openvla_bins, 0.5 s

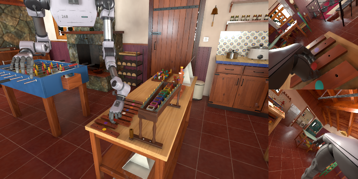R -551 -80 744, 16 98 -11, 41 -17 -90, 96, tips 15 -12 123, 26 105 124, 5 106 125, -16 106 122, -40 102 103. L -131 205 974, 0 93 38, 46 -34 82, 29, tips 15 -25 124, 22 -69 125, 5 -69 125, -11 -41 59, -27 -38 54. Base. Camera 574, -1 -92 -38

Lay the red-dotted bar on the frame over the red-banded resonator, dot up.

128 128 128 128 128 128 255 128 128 128 128 128 128 128 128 128 128 128 128 128 128 128 141 80 115 128 128 128 38 128 128 128 128 128 128 128 128 128 128 127 126 128 127 126 128 128 128
